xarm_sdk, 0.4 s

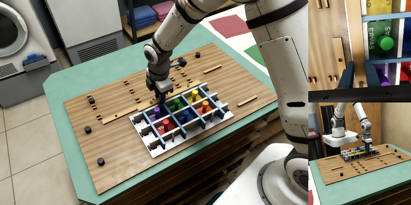R 551 14 71, 1 -1 -100, -98 21 -1, 21. Base. Camera 119 373 719, 51 -39 -77, -65 -76 -5
arm.set_servo_cartesian([550.7, 14.0, 71.3, -179.6, -0.3, -102.1])
arm.set_gripper_position(160)
base.move(0.0, 0.0, 0.0)

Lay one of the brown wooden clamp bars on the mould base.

arm.set_servo_cartesian([550.9, 14.0, 71.3, -179.6, -0.1, -102.4])
arm.set_gripper_position(245)
base.move(0.1, 0.0, 0.0)
